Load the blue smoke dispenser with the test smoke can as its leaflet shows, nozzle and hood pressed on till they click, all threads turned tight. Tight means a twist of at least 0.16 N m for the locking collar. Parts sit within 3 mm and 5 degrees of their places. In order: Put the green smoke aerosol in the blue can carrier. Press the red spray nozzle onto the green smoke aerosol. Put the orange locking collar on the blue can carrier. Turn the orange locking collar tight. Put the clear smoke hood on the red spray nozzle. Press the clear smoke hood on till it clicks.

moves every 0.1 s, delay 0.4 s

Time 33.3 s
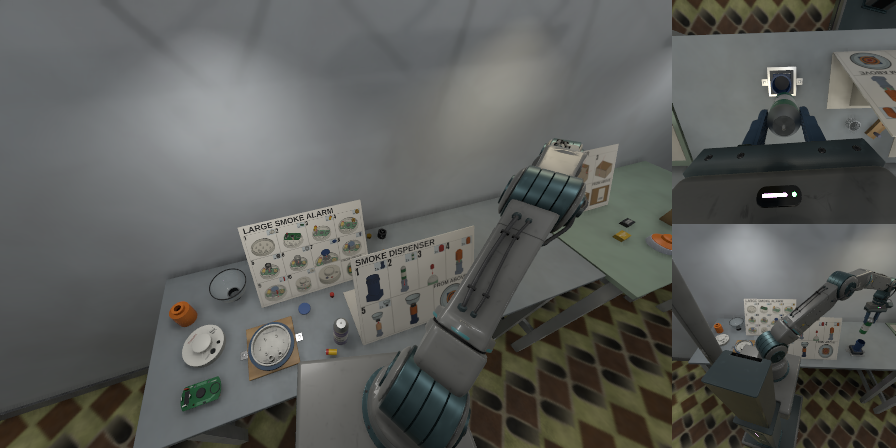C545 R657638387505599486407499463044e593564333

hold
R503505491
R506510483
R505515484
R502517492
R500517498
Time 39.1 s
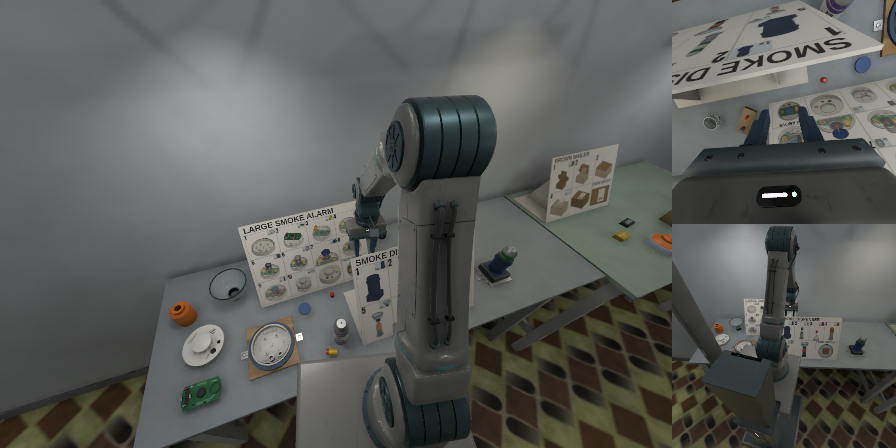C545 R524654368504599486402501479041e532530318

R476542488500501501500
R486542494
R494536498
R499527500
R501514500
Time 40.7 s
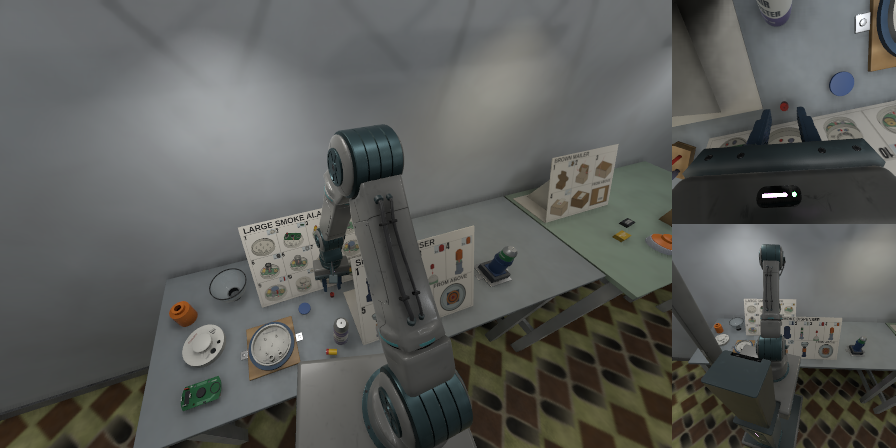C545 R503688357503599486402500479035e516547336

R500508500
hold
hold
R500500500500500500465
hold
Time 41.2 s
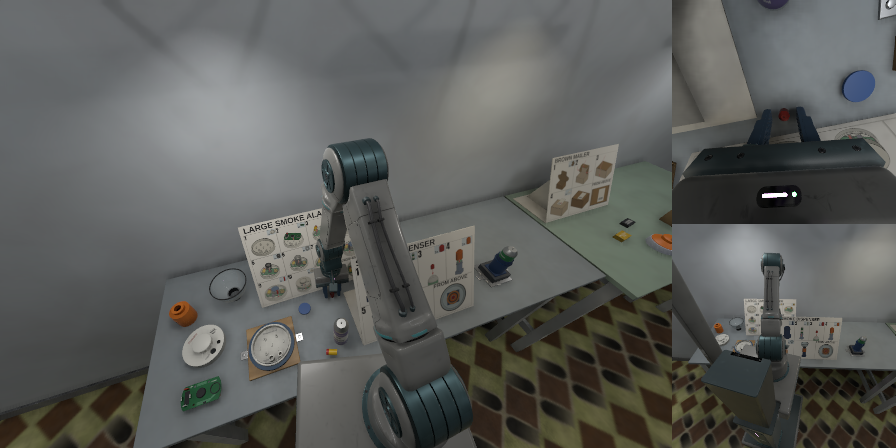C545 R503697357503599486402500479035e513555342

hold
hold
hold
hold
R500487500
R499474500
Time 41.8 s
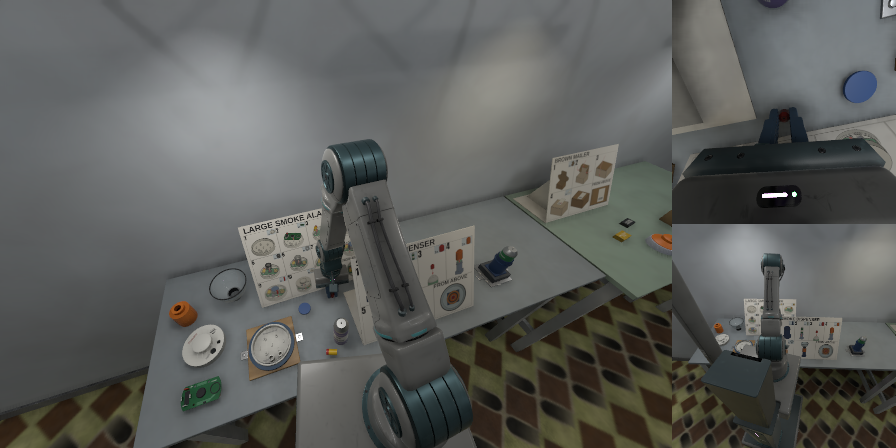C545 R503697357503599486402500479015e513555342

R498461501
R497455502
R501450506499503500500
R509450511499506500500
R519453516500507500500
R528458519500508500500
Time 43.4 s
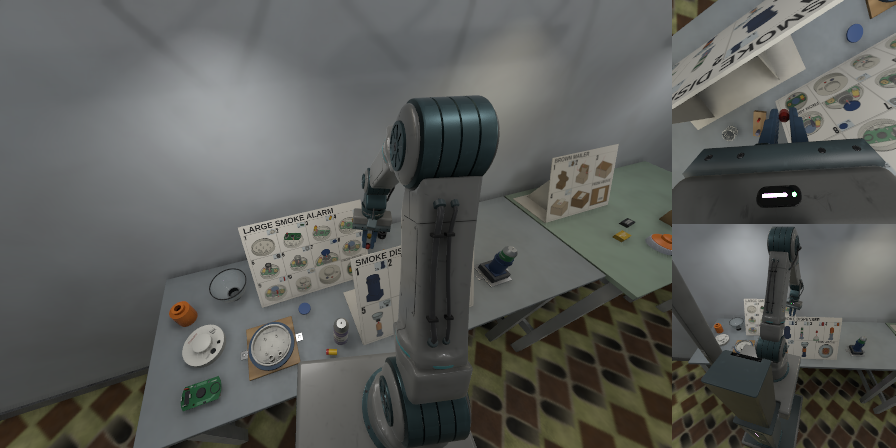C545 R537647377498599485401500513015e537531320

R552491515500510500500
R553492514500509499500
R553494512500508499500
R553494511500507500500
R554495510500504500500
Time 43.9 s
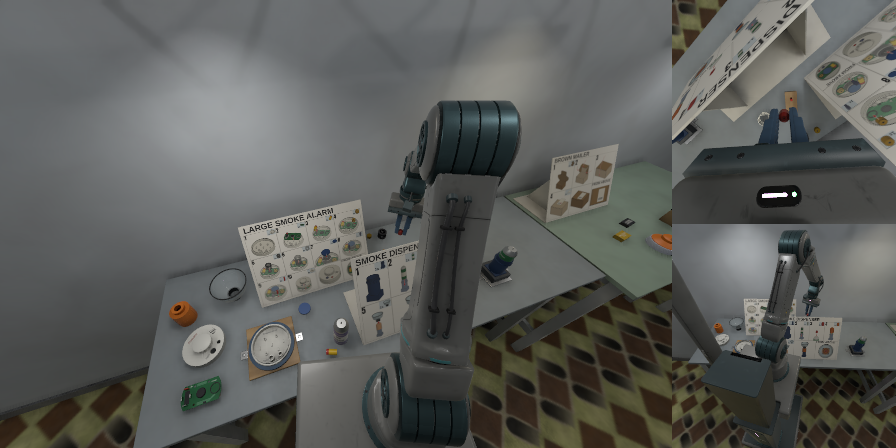C545 R564641386495599486405499532015e547534324

R555496509
R555498507
R554499506
R555499504
R555500502
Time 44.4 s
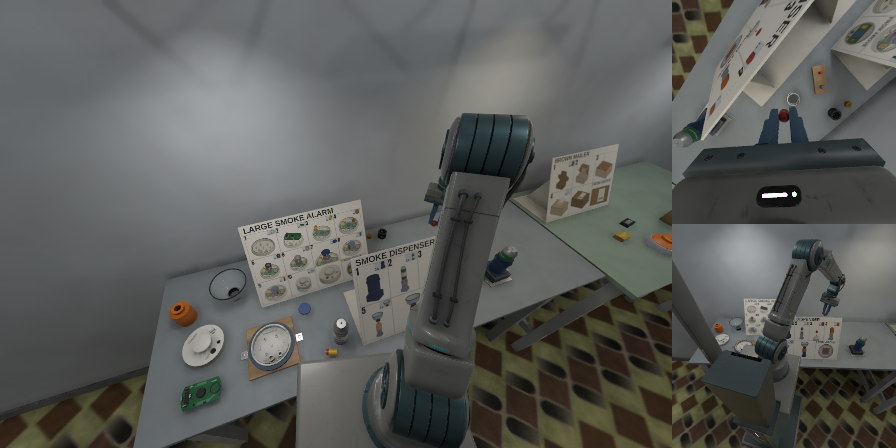C545 R593638392494599486409500541015e559541331

R555501500
R555503498
R554504494
R554506491
R552509487
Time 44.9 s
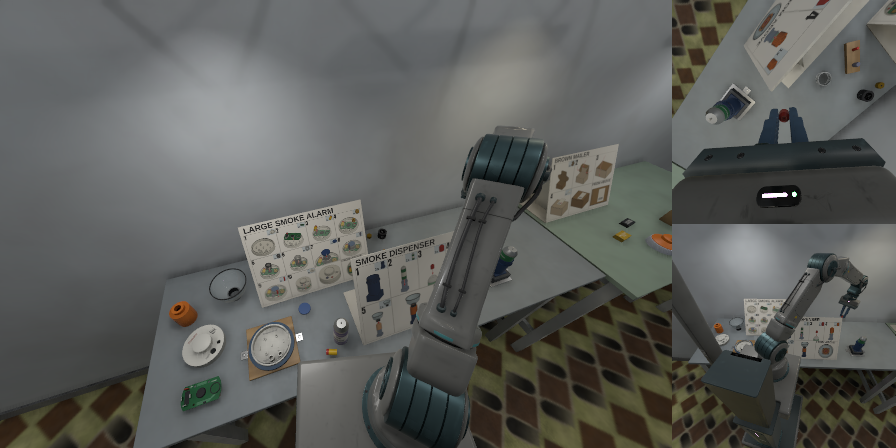C545 R622637394494599486409500541015e574552336

R550513483
R542517480
R532521480
R518522486
R508521492
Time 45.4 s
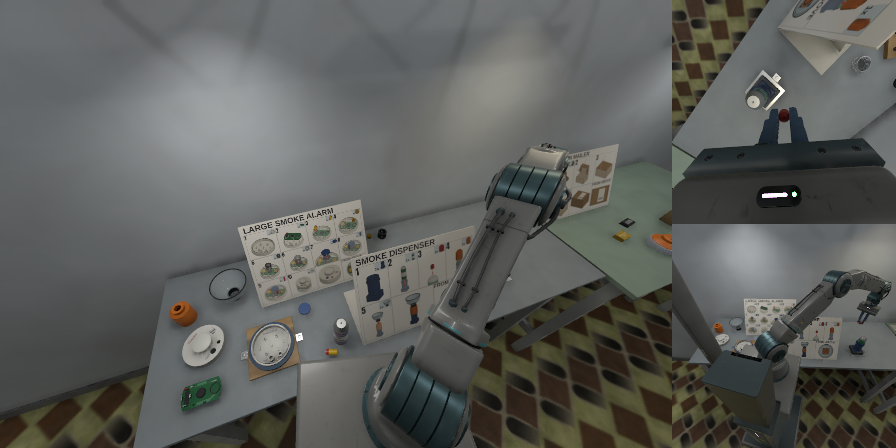C545 R650642388493599486409500541015e591566337

R502513497
hold
hold
hold
hold
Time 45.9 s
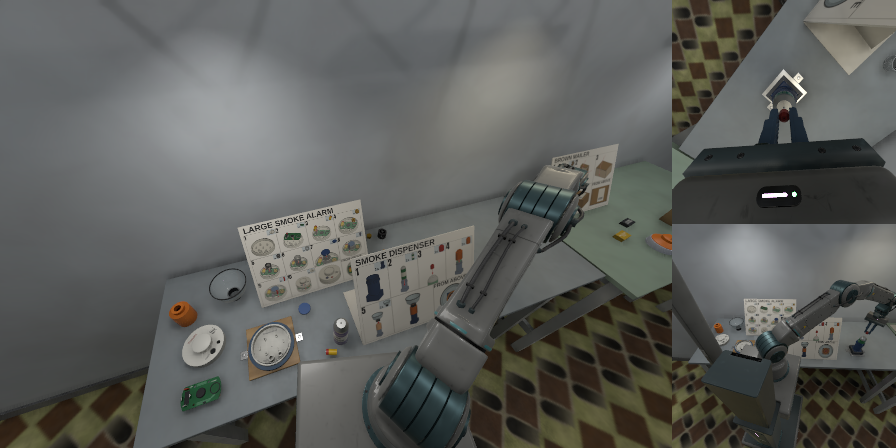C545 R660652382494599486409500541015e598572335

R500506501
R500511501
R499511500
R500508500
R500506500
R500505500
R500505500
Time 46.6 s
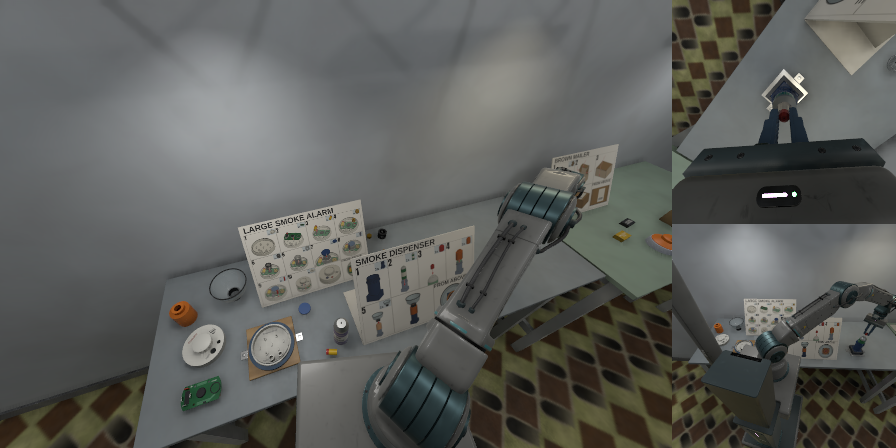C546 R659655382494599486409500541015e598573336

R500505500
R500507500
R500508500
R500510500
R500510500
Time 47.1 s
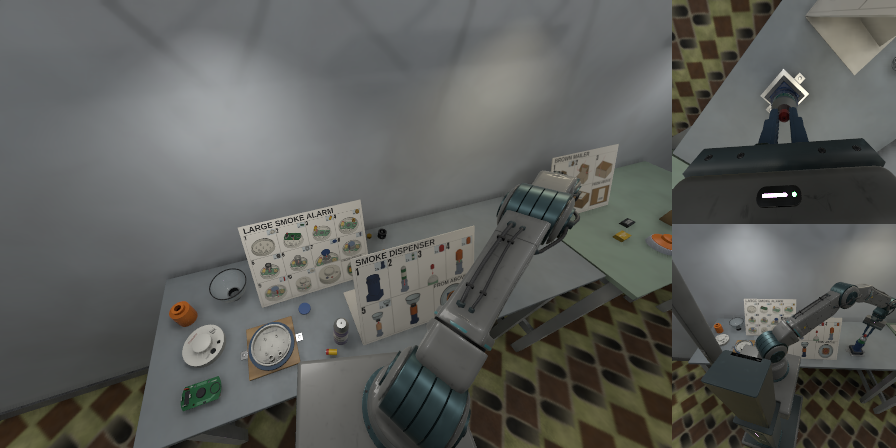C545 R660657382494599486409500541015e598574336

R500510500
hold
hold
R500503500500500500500
R500500500
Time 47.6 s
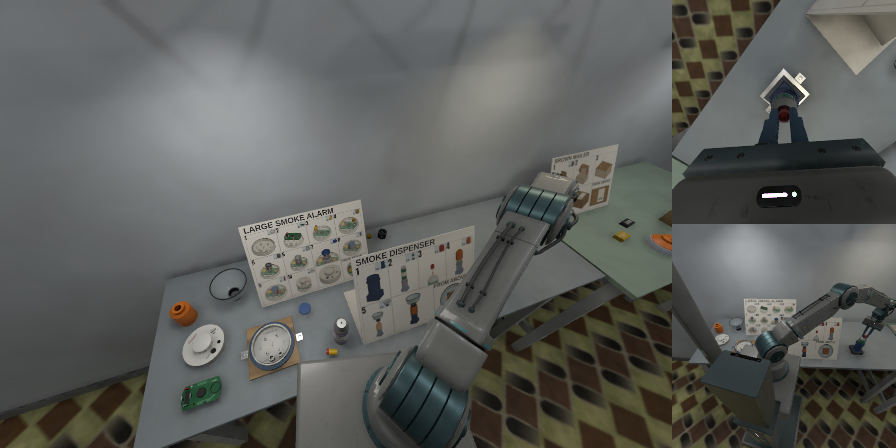C545 R660659382494599486409500541015e599575337

R500498500
R500497500
R500497500
hold
hold
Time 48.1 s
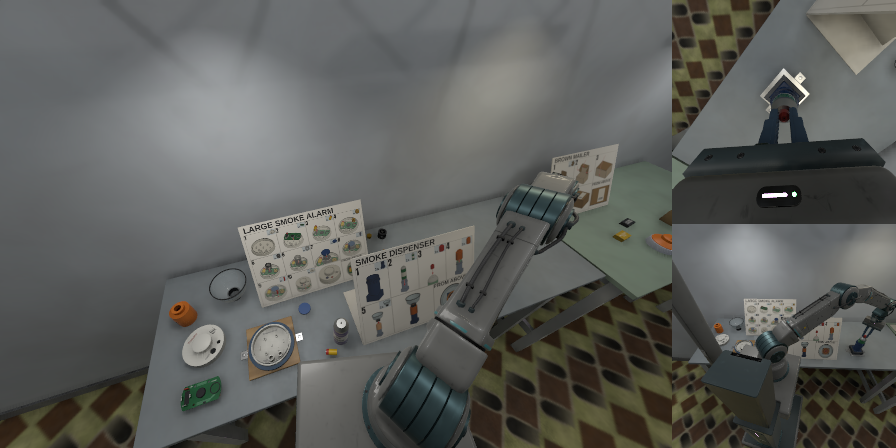C545 R659659382494599486409500541015e598574336

hold
R500500500
R500502500500500500526
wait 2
R499500499
hold
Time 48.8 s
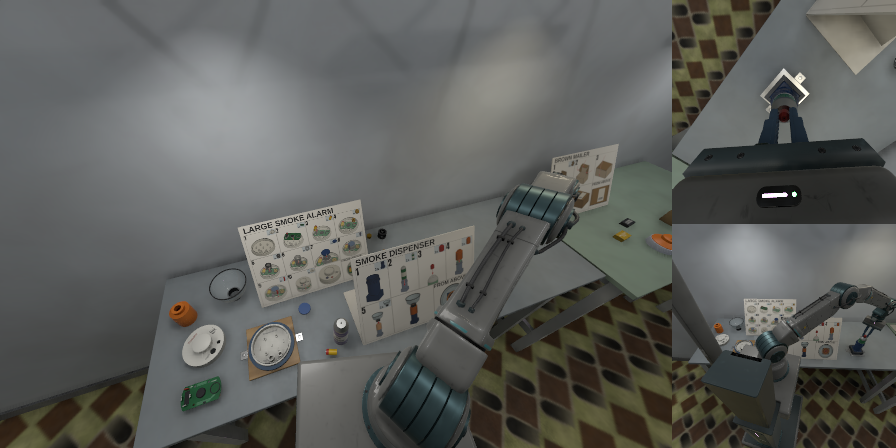C545 R659658382494599487409500541016e598574336

hold
R500500500
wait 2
R499488500
R497475498
R487466490e483469494
R475467482
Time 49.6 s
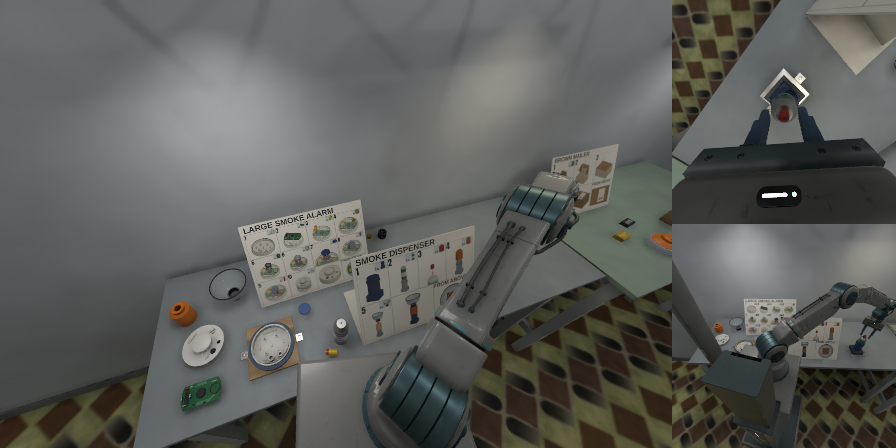C545 R659659382494599487409500541041e598574336

R463470478
R457475475500501500503
R454480475
R451483476499500500504
R449486477
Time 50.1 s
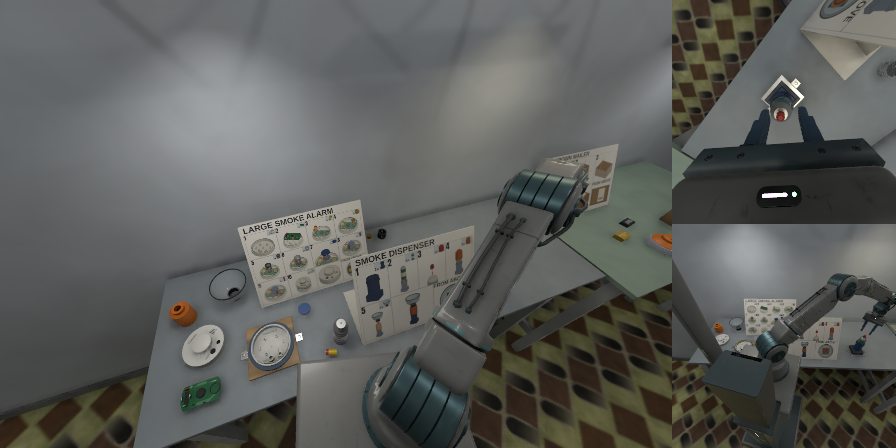C545 R652645377494599487409500541041e588557331

R448487478
R448489479500500501500
R448491481500500501505
R447493482
R446494483499500500503
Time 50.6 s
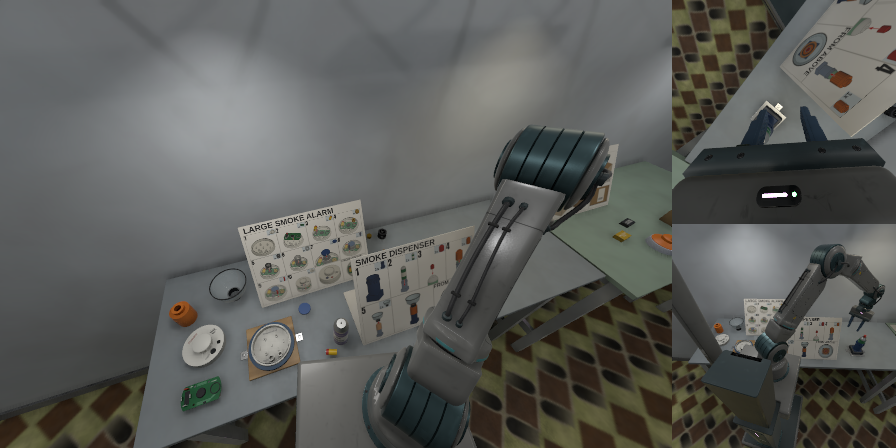C545 R627636364495599487409501541046e569535318

R446495484
R445496485500500501503
R445497486500498501500
R445497486500495501504
R445498488500492500500
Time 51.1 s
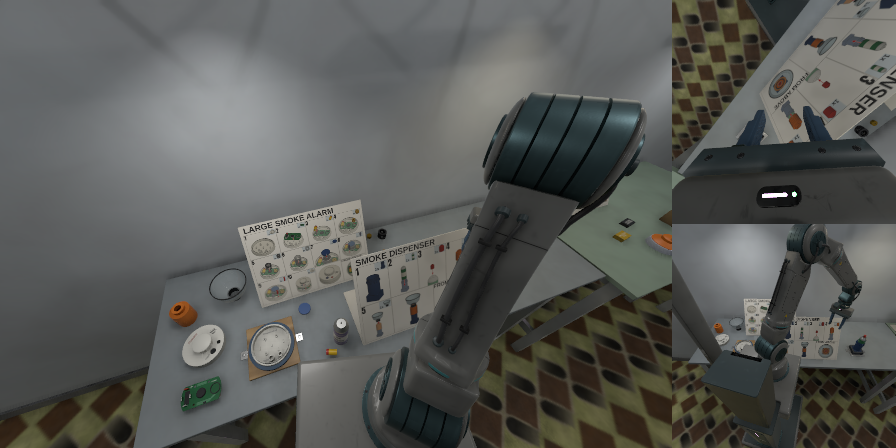C545 R599632354495599487409501541054e554524303

R445499488500490500503
R445500489500489500500
R445501490501489501503
R444502490501488501500
R444502491501487500503
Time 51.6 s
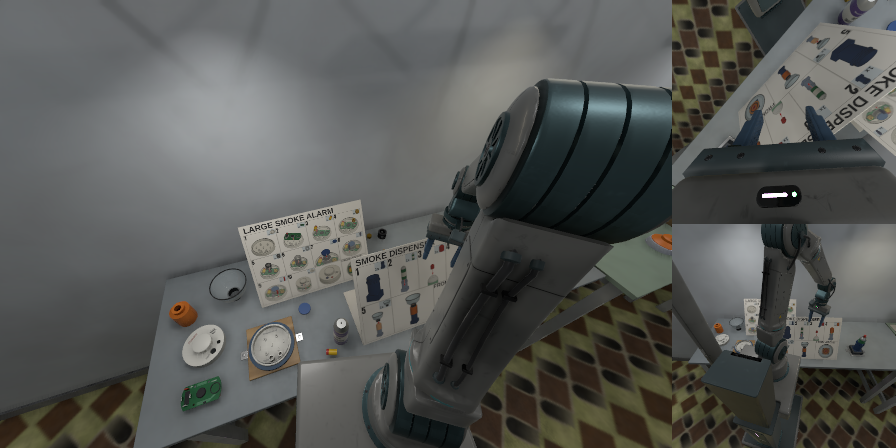C545 R569630347496599487406501533064e544519288

R444503492501487500500
R444503492501486501503
R444504493501486501500
R444504494501485501503
R444505495501485501500
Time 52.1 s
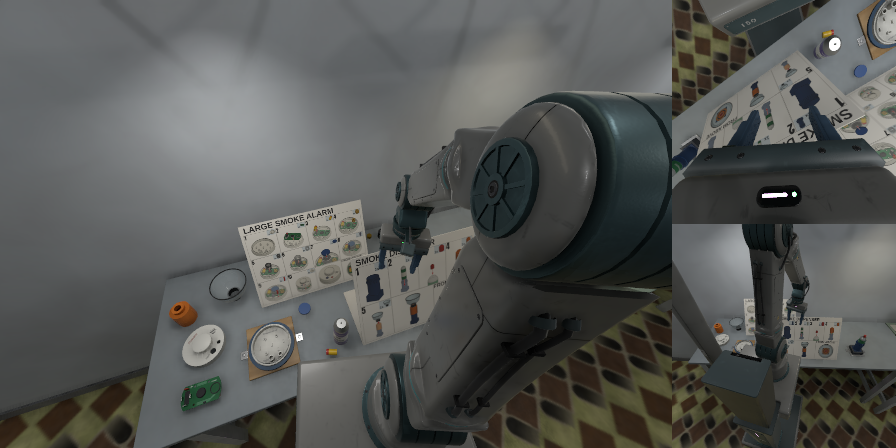C545 R540631341500599488401501511070e540518279

R443506495501485501503
R443506495501484501500
R444507496501484501500
R444507497501484501500
R444507497501484501504
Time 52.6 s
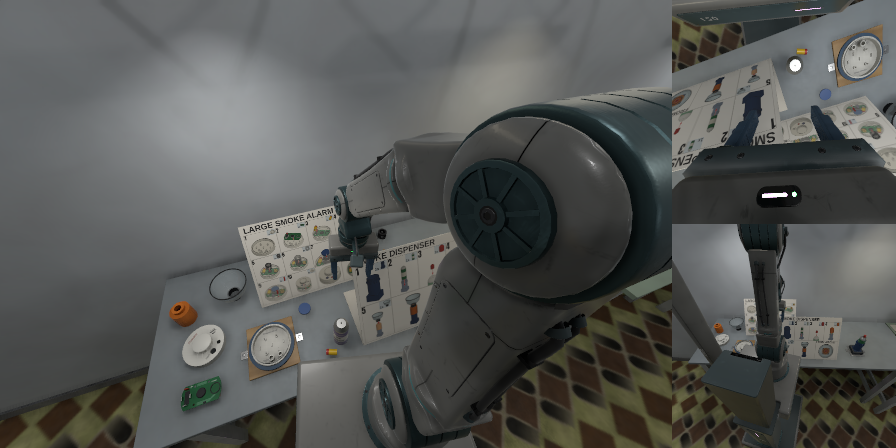C545 R510633338502600491401501484079e535518283

R444508497501484501500
R444509498501484502500
R444509499501484502500
R444509499501484501500
R444510499501484501500
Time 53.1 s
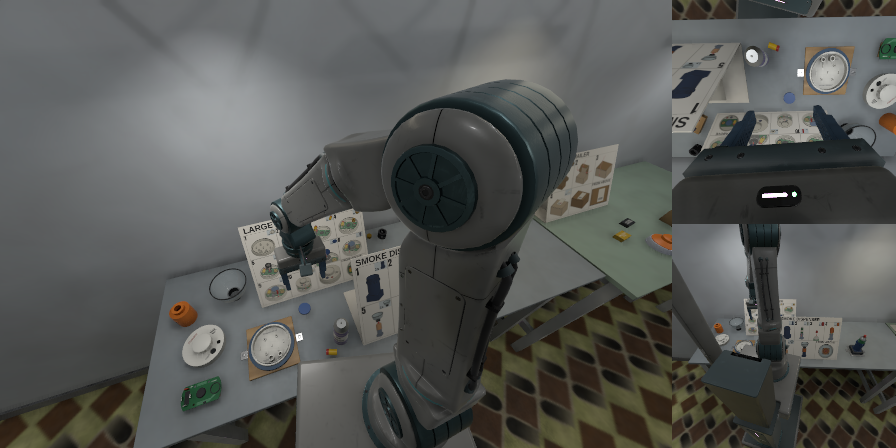C545 R481637336504600493410501456083e525522295

R445511499501484502500
R445511499501484502500
R445511500501485502500
R445513501501485501500
R445514502501485501500
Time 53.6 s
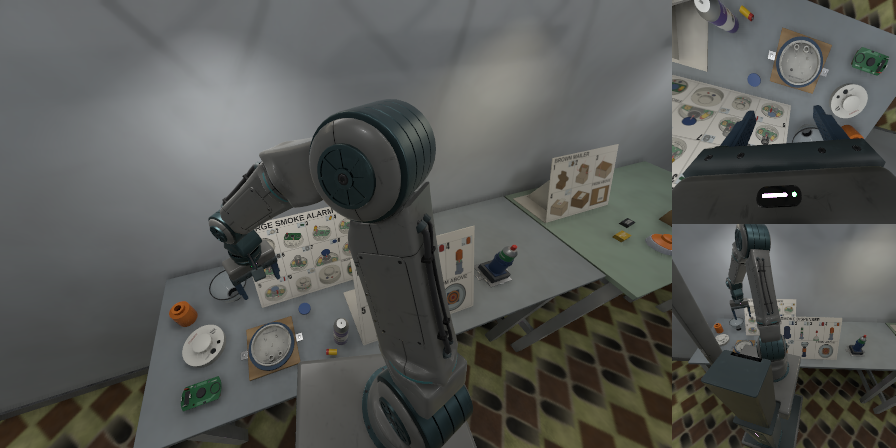C545 R451642335504600496427500431083e509531308

R446514501501486502500
R446514501501487502500
R446516502501487502500
R446518503501488502500
R448521503501488502500
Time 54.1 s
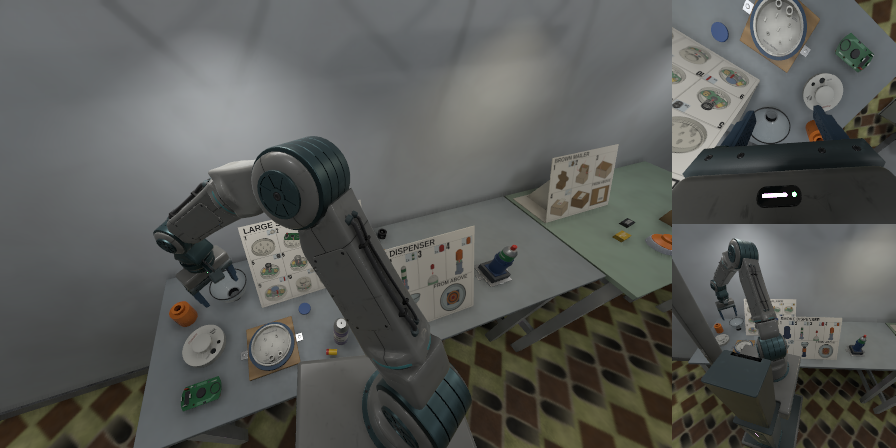C545 R421649335503600498449500414083e489546317

R450523502501489501500
R457527502500490501500
R465530502500492502500
R479528502501494502500
R491524501501496501500
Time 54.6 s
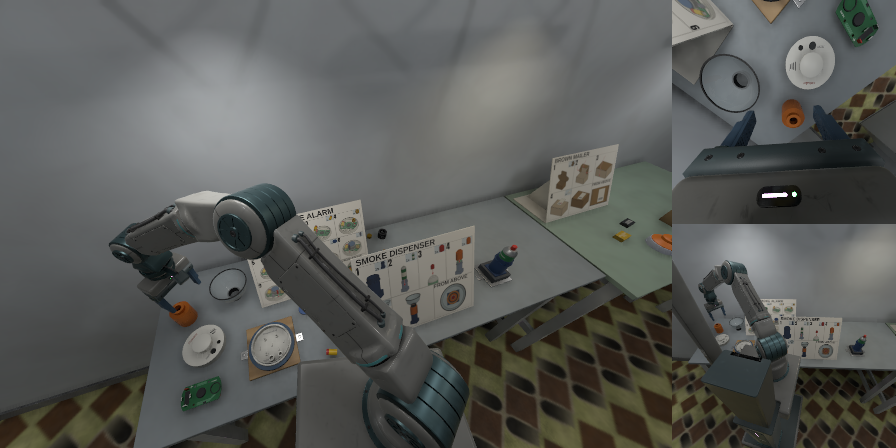C545 R393659336501600500470500405083e469570318

R498514501
hold
hold
hold
hold
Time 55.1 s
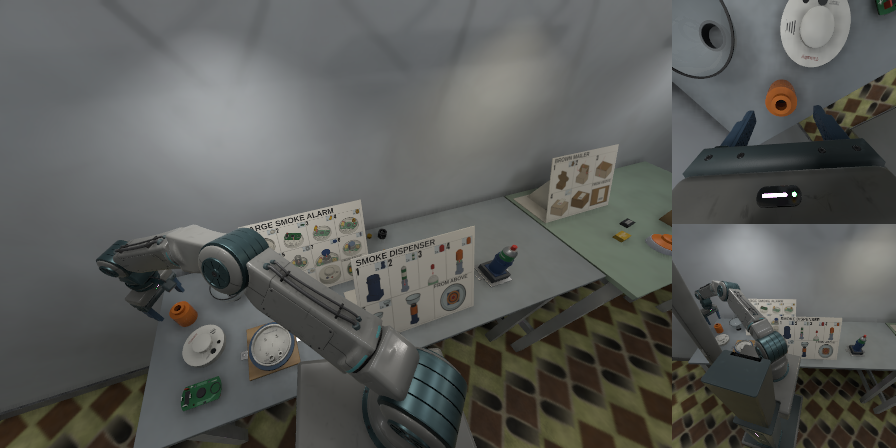C545 R380673336501600500482500402083e460586317

hold
R500510502500500500496
R501522504
R501531503
R501533501
R500529500
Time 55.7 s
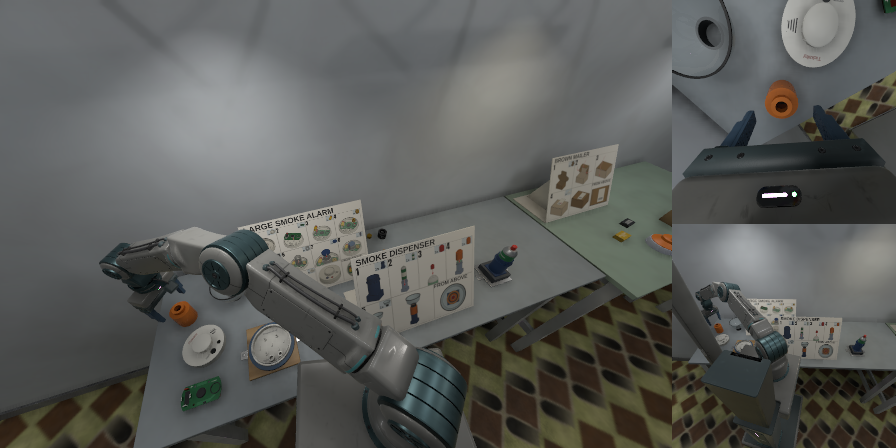C545 R380674337500600500482500402081e460587317

R500523500
R500512500
R501504500
hold
R500499500500500500460
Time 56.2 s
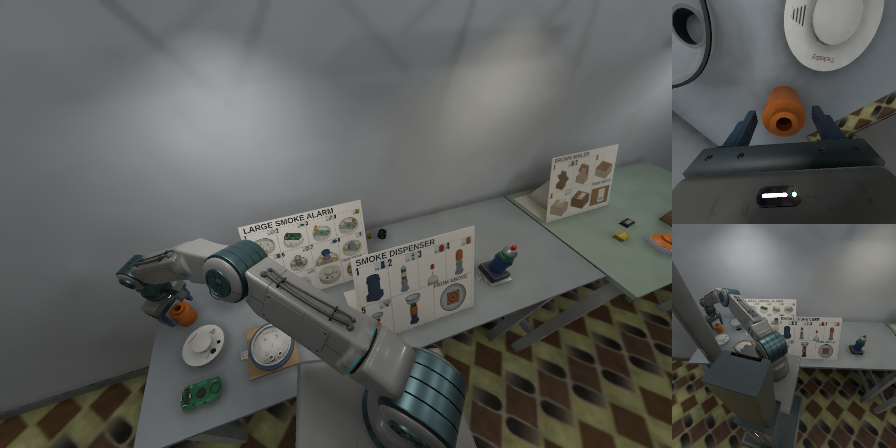C545 R380689338500600500482500402079e458596317

R500499500500500500460
R500500500500500500460
R501500500500500500490
R500500500500500500490
R500500500500500500490
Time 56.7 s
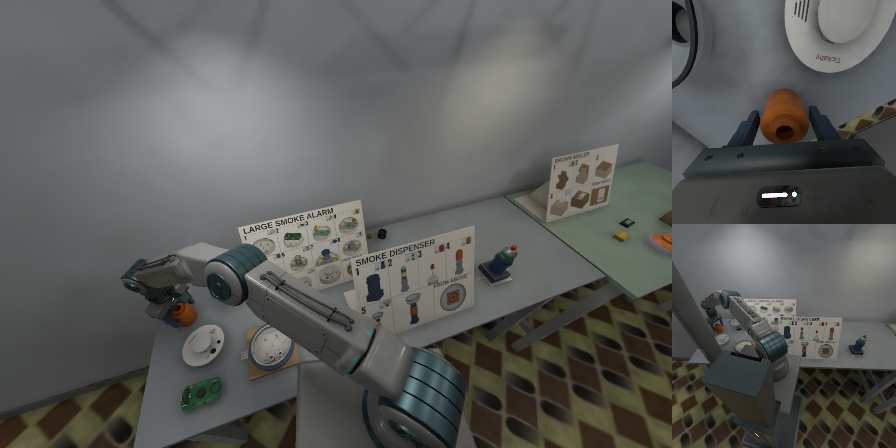C545 R380691338500600500482500402059e458597317

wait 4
R501487500
R503474500
R510462501e515467508
R520458502e521457511
R529456504e527449509
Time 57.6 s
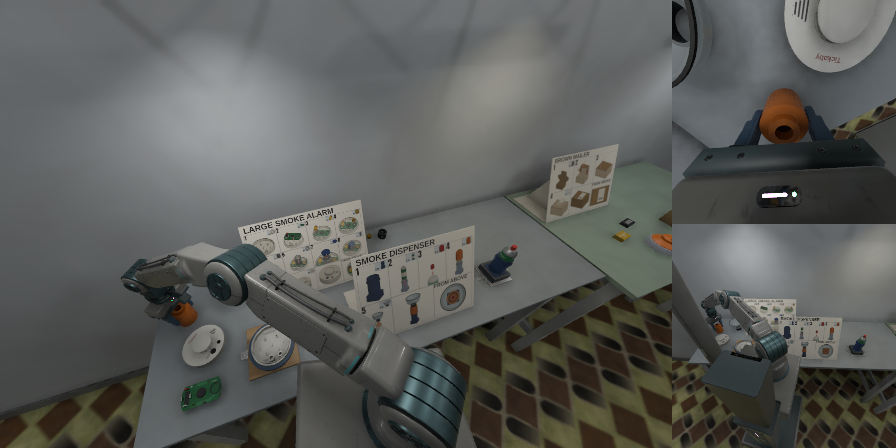C545 R380691338500600500482500402058e458596317

R535457504
R539460505
R542462505
R544464505
R545466506
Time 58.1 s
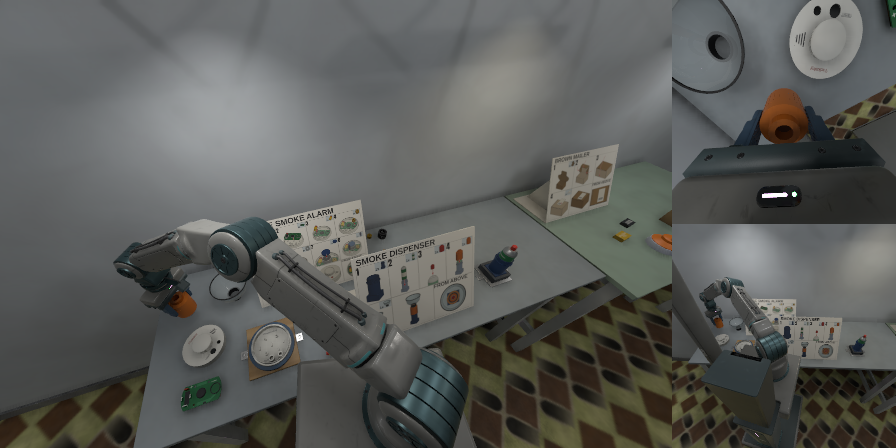C545 R391668339500600501482500402058e470572322

R547468506
R548470506
R549472506
R550474506
R550475506
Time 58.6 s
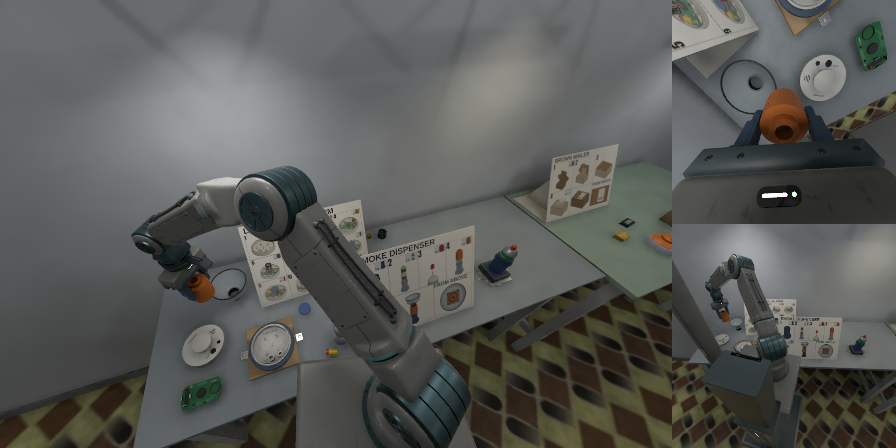C545 R412651342500600500482500402058e490549322

R551476506
R552478507
R552479507
R553481507500497500500
R553482507500495500500
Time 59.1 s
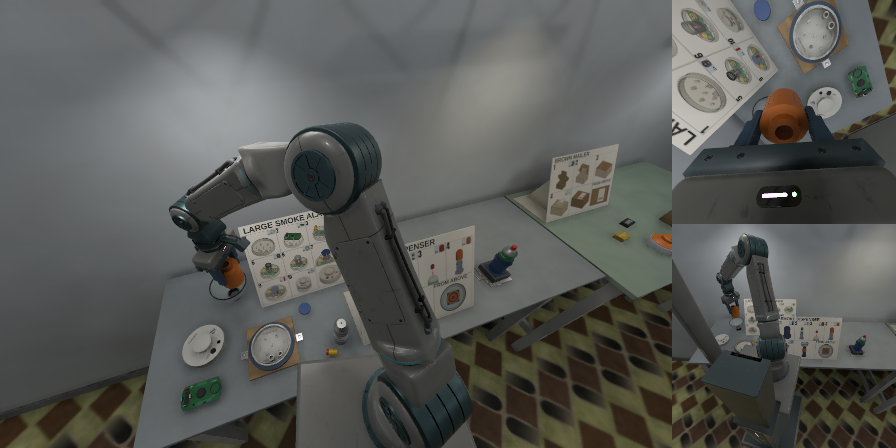C545 R438637345500600500482500402058e511533315

R553483507500493499500
R554484507500492499500
R554486507500491499500
R555487507500491500500
R555489508500491500500
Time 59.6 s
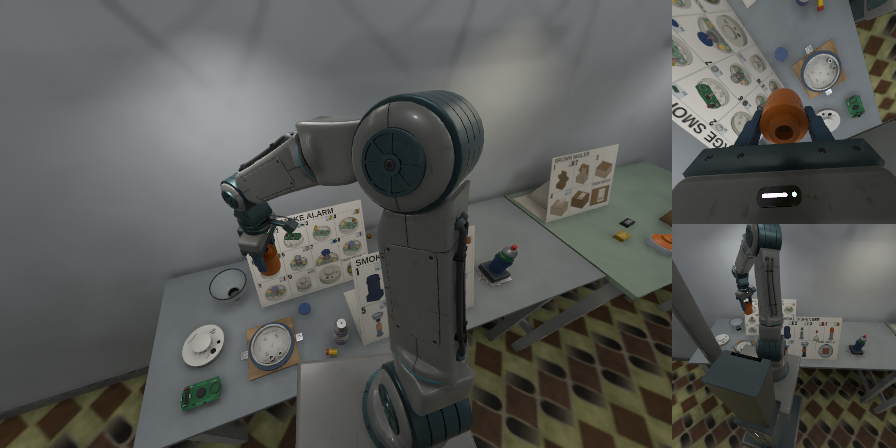C545 R466626349499600500486500401058e528523301

R555489508500490499500
R555490508500489499500
R555491507500489499500
R555492508501489499500
R555494508501489499500
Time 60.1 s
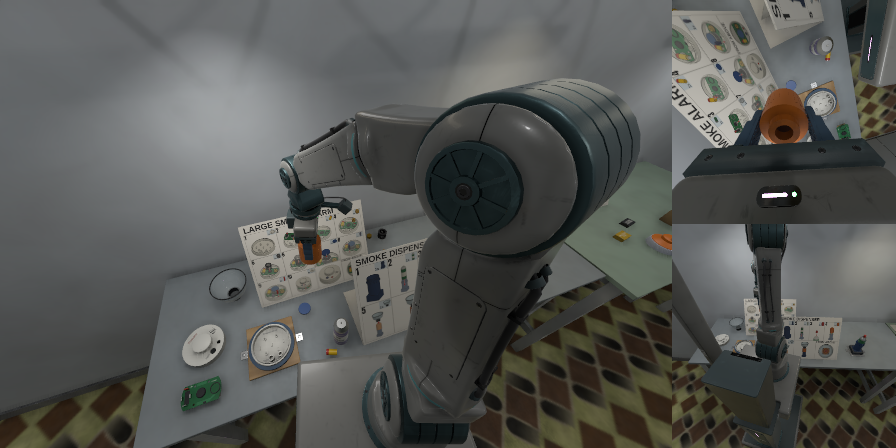C545 R495619352499600500503500400058e536519285

R556495508500489499500
R556495508500488499500
R556496508500488499500
R556497508500489499500
R556499508500489500500
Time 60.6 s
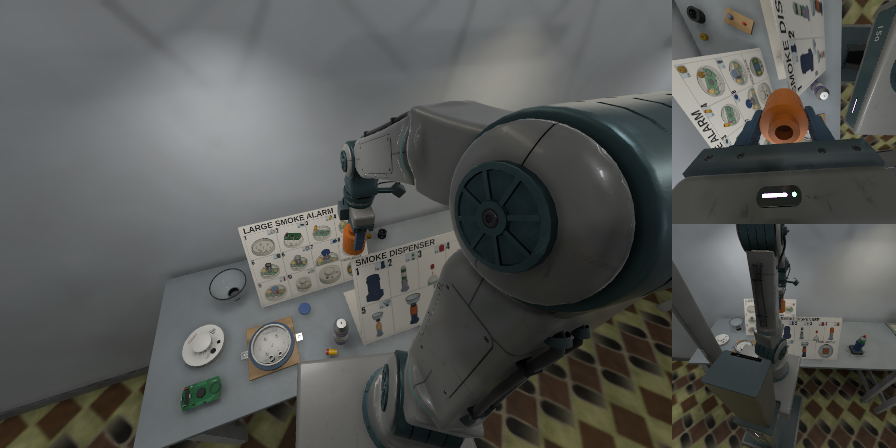C545 R524615356500600500523500403058e538518278

R556499508500489500500
R556500508501490499500
R556501508501490499500
R556502509500491499500
R556503509500491499500
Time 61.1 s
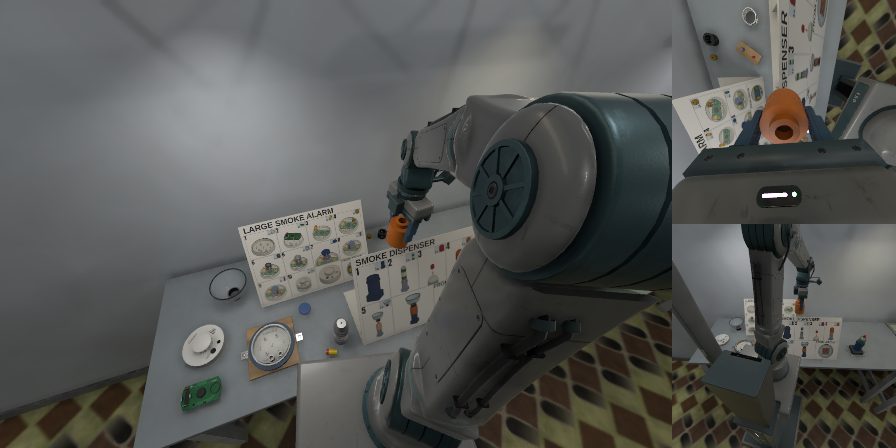C545 R554614360500600500543500410058e542518282

R556505509500492499500
R555505508501492499500e526508520
R555506509501494500500
R555507509500496500500
R555509509500497499500
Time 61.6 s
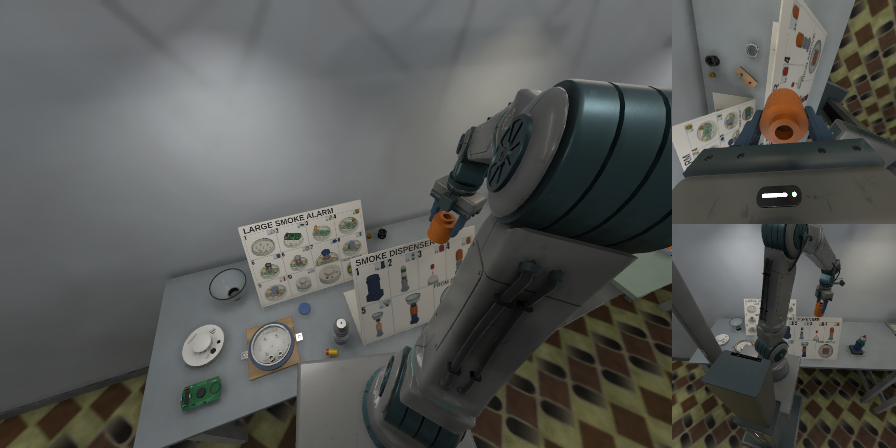C545 R584615365500600500558500419058e551521293

R554510510
R554511509
R554513510
R553515511
R552517511e543529512
